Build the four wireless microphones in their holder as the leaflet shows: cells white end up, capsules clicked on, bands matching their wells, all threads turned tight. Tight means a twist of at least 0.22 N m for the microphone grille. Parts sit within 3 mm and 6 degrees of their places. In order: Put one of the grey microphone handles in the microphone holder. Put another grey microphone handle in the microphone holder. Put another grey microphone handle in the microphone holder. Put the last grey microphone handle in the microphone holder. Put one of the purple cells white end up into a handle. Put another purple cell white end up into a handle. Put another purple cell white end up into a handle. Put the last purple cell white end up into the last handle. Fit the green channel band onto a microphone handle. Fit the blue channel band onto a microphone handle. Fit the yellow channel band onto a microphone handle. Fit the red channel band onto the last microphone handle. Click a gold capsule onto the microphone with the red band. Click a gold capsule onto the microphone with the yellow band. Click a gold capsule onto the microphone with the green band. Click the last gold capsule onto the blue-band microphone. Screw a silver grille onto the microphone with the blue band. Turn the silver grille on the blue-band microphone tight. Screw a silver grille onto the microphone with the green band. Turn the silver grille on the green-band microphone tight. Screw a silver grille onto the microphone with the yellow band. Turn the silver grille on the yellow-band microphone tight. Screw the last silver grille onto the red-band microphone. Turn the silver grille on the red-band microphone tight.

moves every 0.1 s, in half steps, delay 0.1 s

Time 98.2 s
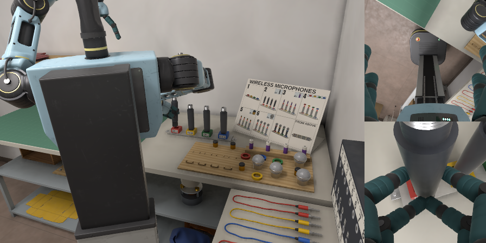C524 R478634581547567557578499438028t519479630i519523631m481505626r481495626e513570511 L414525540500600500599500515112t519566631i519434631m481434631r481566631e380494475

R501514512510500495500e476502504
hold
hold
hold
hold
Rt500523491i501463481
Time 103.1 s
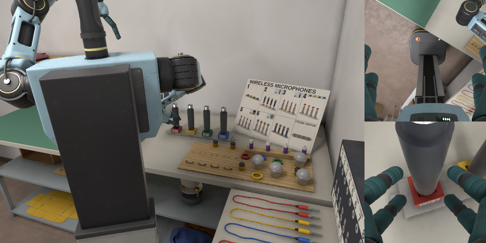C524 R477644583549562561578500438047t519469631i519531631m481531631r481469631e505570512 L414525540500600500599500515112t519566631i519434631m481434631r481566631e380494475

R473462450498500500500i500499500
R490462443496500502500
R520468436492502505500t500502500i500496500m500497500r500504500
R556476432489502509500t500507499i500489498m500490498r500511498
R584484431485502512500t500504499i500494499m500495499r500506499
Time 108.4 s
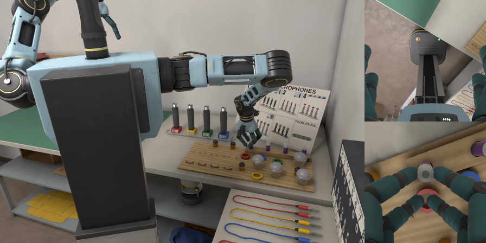C524 R567648517516597518576500435013t519486630i519515631m481507629r481493629e565547447 L414525540500600500599500515112t519566631i519434631m481434631r481566631e380494475

R498488496
R498472496m500492496
R494454501
R487440509
R470436521
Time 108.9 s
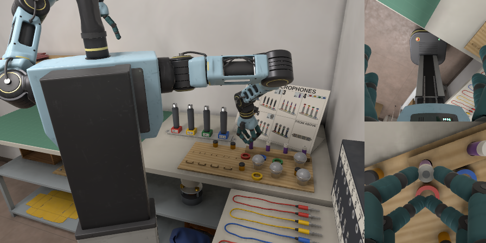C524 R566642517516597518576500435013t518487630i519515631m481506628r481494628e565547444 L414525540500600500599500515112t519566631i519434631m481434631r481566631e380494475

R451438535
R432442549
R419448558
R410452565
R404454568
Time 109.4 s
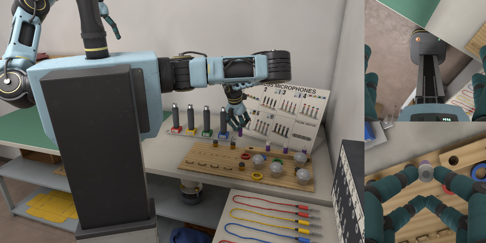C524 R554630527516597518576500435013t518487630i519515631m481506628r481494628e565547448 L414525540500600500599500515112t519566631i519434631m481434631r481566631e380494475

R401452572
R401452572
R399452572
R399454572e468498604
R399454572e460492604
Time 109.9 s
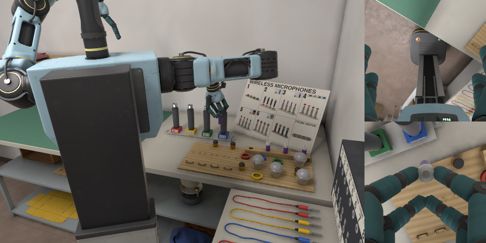C524 R532619544516597518576500435013t518487630i519515631m481506628r481494628e562549468 L414525540500600500599500515112t519566631i519434631m481434631r481566631e380494475

R401454572e452488601
R401454572
R401454572
R399454572
R399456572
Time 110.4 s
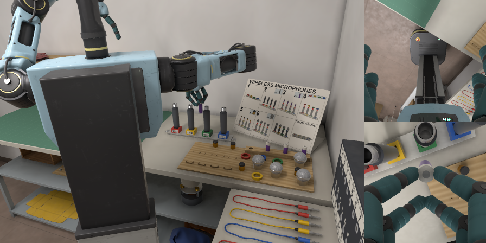C524 R510610561516597518576499435013t518487630i519515631m481506628r481494628e551547490 L414525540500600500599500515112t519566631i519434631m481434631r481566631e380494475

R396460570
R397464572502502500500
R400470570i501482492r500508496
R406480568i501482492
R423492554i501482492
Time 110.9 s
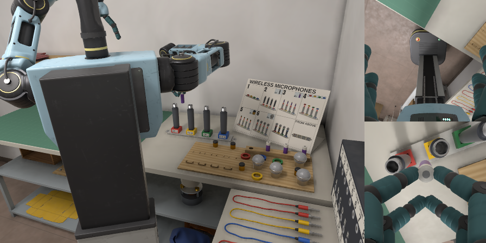C524 R487602577517597517575499434013t518487630i519515631m481506628r481494628e530545508 L414525540500600500599500515112t519566631i519434631m481434631r481566631e380494475

R447508535i501483493
R472516519i501483493
R489512507i501483493
Ri501482492
Ri501482492
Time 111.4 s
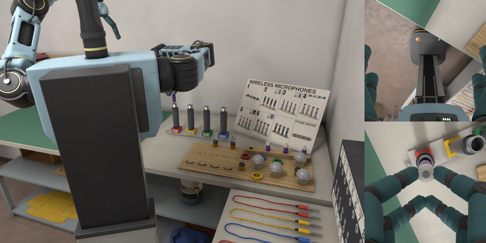C524 R478604584516597518575499434013t518487630i519515631m481506628r481494628e516546514 L414525540500600500599500515112t519566631i519434631m481434631r481566631e380494475

Ri501483492
Ri501483493
Ri501483493
Ri501483493
R502498496i502483493
Ri502483493
Ri502483493
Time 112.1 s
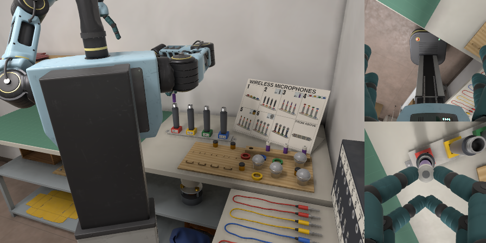C524 R478604584516597518575500434013t518487630i519515631m481506628r481494628e517546514 L414525540500600500599500515112t519566631i519434631m481434631r481566631e380494475

Ri502483493
Ri502483493
Ri502483493
Ri502483493
R498500498498500500500i502483493
R498504500i502483493
R498508500i502483493
R498514498i502483493
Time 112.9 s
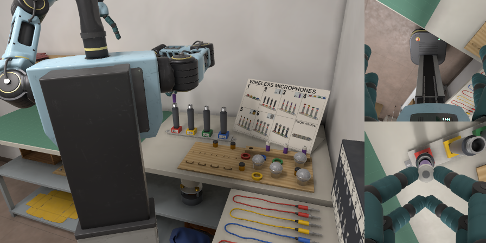C524 R478604584516597517575499434013t518487630i519515631m481506628r481494628e516546514 L414525540500600500599500515112t519566631i519434631m481434631r481566631e380494475

R500520496i502483493
R500524496i502483493
R500530496i502483493
R498534498i502483493
R498538498i502483493
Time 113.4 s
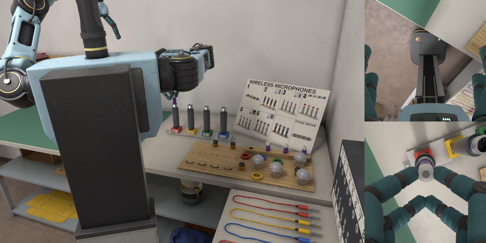C524 R478610584516597517575499434013t518487630i519515631m481506628r481494628e516548514 L414525540500600500599500515112t519566631i519434631m481434631r481566631e380494475

R498540496i502483493
R500536496i502483493
R500528496500500500500i502483493
R500518496i502483493
R500510498i502483493
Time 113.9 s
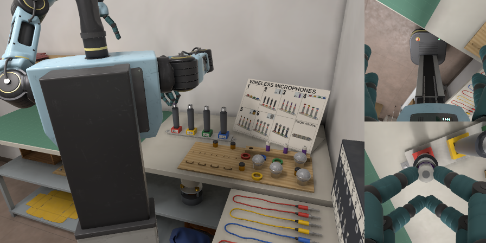C524 R478618584516597517575499434013t518487630i519515631m481506628r481494628e515552514 L414525540500600500599500515112t519566631i519434631m481434631r481566631e380494475

R500504498i502483493
Ri502483493
Ri502483493
Ri502483493
Ri502483493
Rt500507497i502487495m500494497r500506497
Rt500502499i501496498m500498499r500502499
Rt500499500i500501500m500501500r500499500
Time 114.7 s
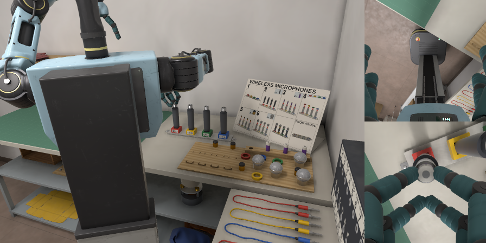C524 R478619584516597517575499434013t518486630i519515631m481506628r481494628e514552514 L414525540500600500599500515112t519566631i519434631m481434631r481566631e380494475

Rt500497500i500503500m500503500r500497500
Rt500495500i500505500m500505500r500495500
Rt500492500i500508500m500512501r500489501
Rt500494500i500505500m500512502r500488502
Ri500502500m500510502r500490502
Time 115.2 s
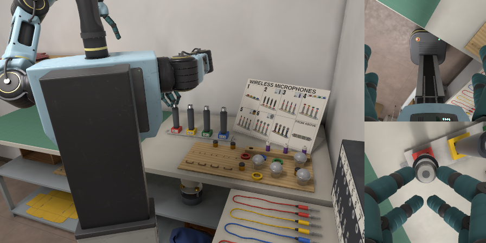C524 R478619584516597517575499434024t518481631i519521631m481511629r481489629e514552514 L414525540500600500599500515112t519566631i519434631m481434631r481566631e380494475

hold
Rm500504501r500496501
R500494496
R500480496
R503464494
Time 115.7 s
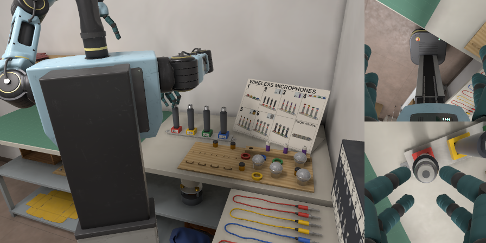C524 R478619584516597517575499434030t518477631i519523631m481522631r481478631e515552514 L414525540500600500599500515112t519566631i519434631m481434631r481566631e380494475

R524460480498502500500
R549468463496504502500
R573480447496506502500e581482468
R588492437496508504500
R598500430494510505500
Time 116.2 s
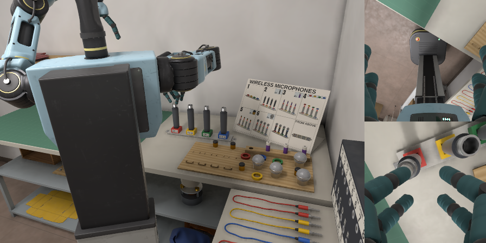C524 R485612579516597516574499433030t518477631i519523631m481522631r481478631e524549511 L413525540500600500599500515112t519566631i519434631m481434631r481566631e380494475

R601506426494510505500
R603508424492510505500
R603510424492510505500
R605508423492510505500
R605510423494510505500
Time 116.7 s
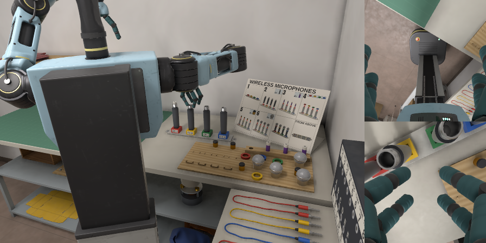C524 R508614564513598512569500428030t518477631i519523631m481522631r481478631e546548496 L414525540500600500599500515112t519566631i519434631m481434631r481566631e380494475

R605512423494510505500
R605514423494510505500i500499500r500501500
R605516423494510505500t500503500i500494499m500494499r500506499
R603518424494510505500t500499500i500499500m500500501r500501500
R603522426494510505500t500500501i500501500m500501500r500499500
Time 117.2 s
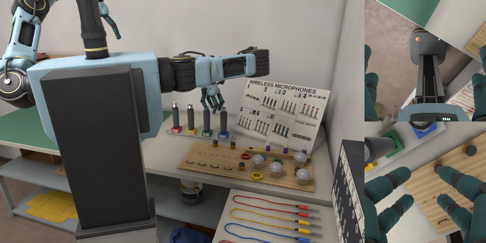C524 R531617547509599508563500423028t518478631i519522631m481522631r481479631e560549475 L414525540500600500599500515112t519566631i519434631m481434631r481566631e380494475

R603524426494510505500
R601526428497510506500
R601530426497510506500
R599532426496510504500
R597534428496510504500
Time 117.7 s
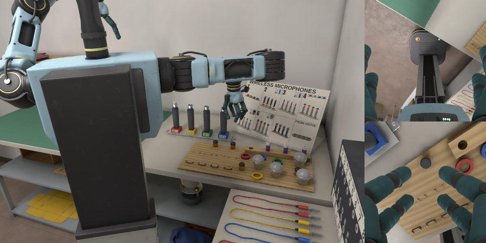C524 R555623532505600504557501418029t518478632i519522631m481522631r481478631e565547456 L414525540500600500599500515112t519566631i519434631m481434631r481566631e380494475

R596536430496510504500e501502454 Le502500504
R592538435496508504500
R582540440496508504500
R571542447498508502500
R550540461
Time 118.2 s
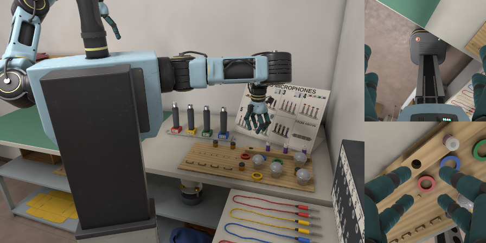C524 R576631517501600501551501414029t518478632i519522631m481523631r481478631e565547446 L414525540500600500599500515112t519566631i519434631m481434631r481566631e380494475

R530534475500502500500
R513522487
hold
hold
hold
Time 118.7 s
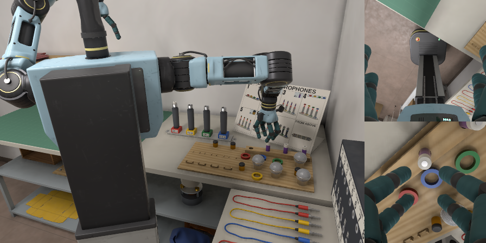C524 R584638512500600501549501413029t518478632i519522631m481523631r481478631e565547446 L414525540500600500599500515112t519566631i519434631m481434631r481566631e380494475

hold
hold
R498498500
R496498500
hold
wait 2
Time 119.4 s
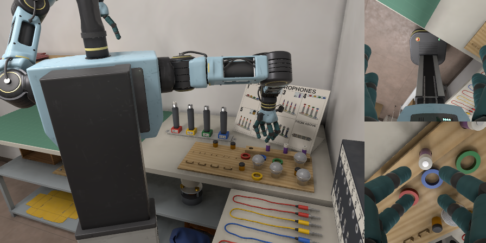C524 R583638512500600501550501413029t518478632i519522631m481523631r481478631e565547446 L414525540500600500599500515112t519566631i519434631m481434631r481566631e380494475

R500512496500502500500
R500528498498502500500
R500538498
R498536498
R498524498
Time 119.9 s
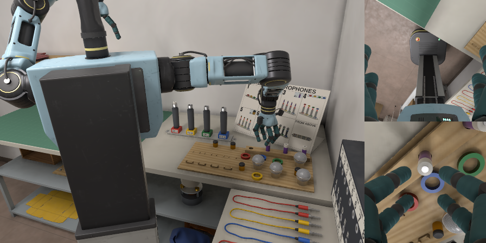C524 R584644512500600499549500413029t518478632i519522631m481523631r481478631e565548449 L414525540500600500599500515112t519566631i519434631m481434631r481566631e380494475

R498512498
hold
hold
hold
Rt500512499i500489500m500489500r500511500
hold
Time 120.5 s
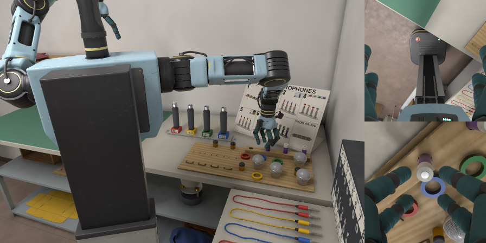C524 R584646512500600500549500413029t518478632i519522631m481523631r481478631e565548451 L414525540500600500599500515112t519566631i519434631m481434631r481566631e380494475

Rt500506499i500490500m500489500r500510500
Ri500501500m500495500
Rt500504499i500495498m500498499r500502499
Rt500509497i500489495m500493496r500507496
Rt500512496i500482493m500488494r500512494
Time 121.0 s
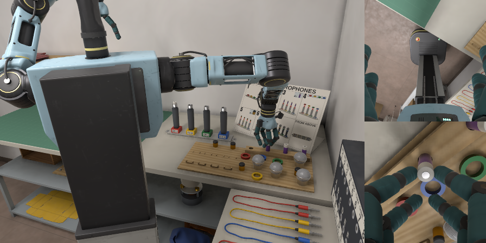C524 R584646512500600500549500413015t518485631i519517632m481511631r481489631e565548451 L414525540500600500599500515112t519566631i519434631m481434631r481566631e380494475

Ri500482492m500488494r500512494
R498488496
R498472496t500511496i500482493
R494454501
R487440507
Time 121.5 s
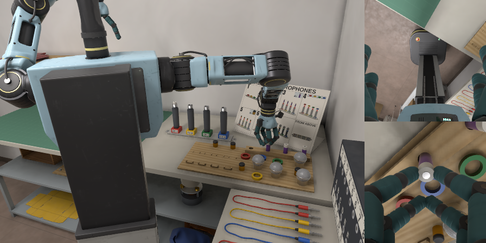C524 R584644512500600500549500413013t518487631i519515631m481506628r481494628e565548449 L414525540500600500599500515112t519566631i519434631m481434631r481566631e380494475

R472436519
R453438533e498502498
R436444546e499506514
R423448556
R416450563
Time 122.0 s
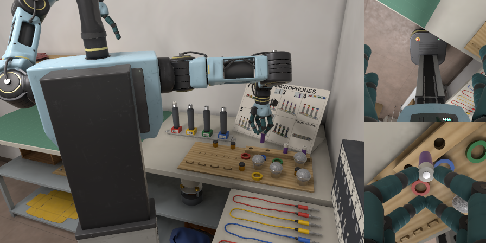C524 R576632517500600500549500413013t518487631i519516631m481506628r481494628e565547447 L414525540500600500599500515112t519566631i519434631m481434631r481566631e380494475

R408452567
R404452570
R403454572
R403454572
R403454572
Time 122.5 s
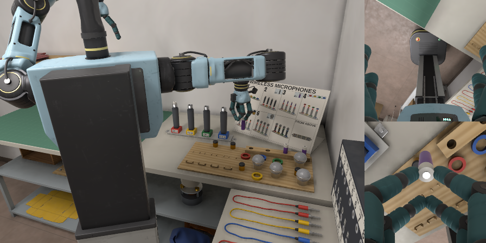C524 R556621533500600500549500413013t518487631i519516631m481506628r481494628e565548458 L414525540500600500599500515112t519566631i519434631m481434631r481566631e380494475

R402452570
R402452570502502500500
R403454572e466492588
R403454572e459490590
R403454572e447488592
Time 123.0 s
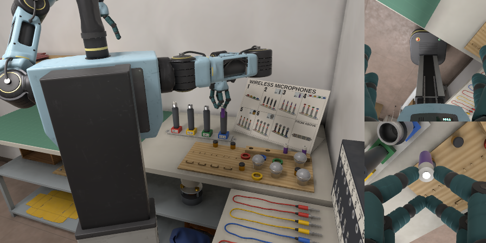C524 R535611549500600500548500412013t518487631i519516631m481506628r481494628e559548477 L414525540500600500599500515112t519566631i519434631m481434631r481566631e380494475

R403456572e440486588
R401460572
R401464572
R402470570
R408480565
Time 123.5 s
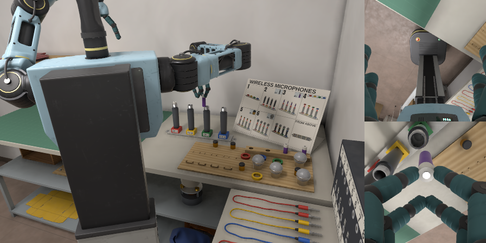C524 R513602566500600499548499412013t518487631i519516631m481506628r481494628e545545496 L414525540500600500599500515112t519566631i519434631m481434631r481566631e380494475

R425494552
R449510535
R474516517
R490510505
hold
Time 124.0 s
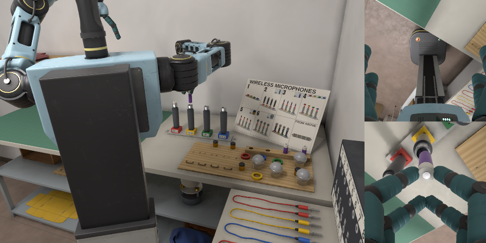C524 R498601577500600499548499412013t518487631i519516631m481506628r481494628e531545507 L413525540500600500599500515112t519566631i519434631m481434631r481566631e380494475

hold
hold
hold
R496502500498500500500
R496506500496500498500
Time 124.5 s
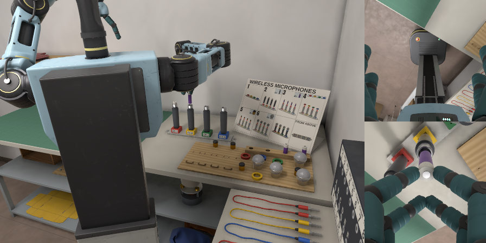C524 R498602577500600500548500412012t518487631i519516631m481506628r481494628e531545508 L414525540500600500599500515112t519566631i519434631m481434631r481566631e380494475

R496510500
R498514498
R498520498
R500524496
R498530496
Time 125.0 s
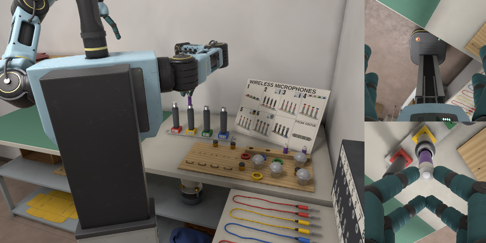C524 R498605578501600498548498412012t518487631i519516631m481506628r481494628e529546509 L414525540500600500599500515112t519566631i519434631m481434631r481566631e380494475

R498534496
R498538498
R500538498
R500534496
R498528496
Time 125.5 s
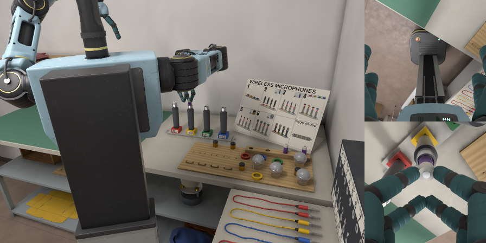C524 R498613578501600498548498412012t518487631i519516631m481506628r481494628e528549509 L414525540500600500599500515112t519566631i519434631m481434631r481566631e380494475

R498518496
R498512496
hold
hold
hold
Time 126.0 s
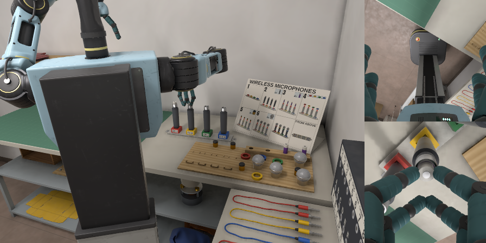C524 R498618578501600498548498412012t518487631i519516631m481506628r481494628e528551509 L414525540500600500599500515112t519566631i519434631m481434631r481566631e380494475

hold
Rt500505498i500491496m500496498r500504498
Rt500499500i500501500m500501500r500501500
Rt500498500i500502500m500502500r500498500
Rt500496500i500504500m500504500r500496500
Rt500492500i500508500m500510501r500489501
Rt500492500m500511502r500488502
Rt500495500i500503500m500510502r500489502
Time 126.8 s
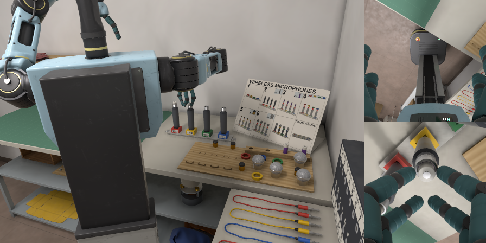C524 R498618578501600498548498412025t518481631i519522631m481513629r481488629e528551509 L414525540500600500599500515112t519566631i519434631m481434631r481566631e380494475

Rm500507502r500493502
Rr500495501
R498496498m500503501r500497501
R500486498
R502468496
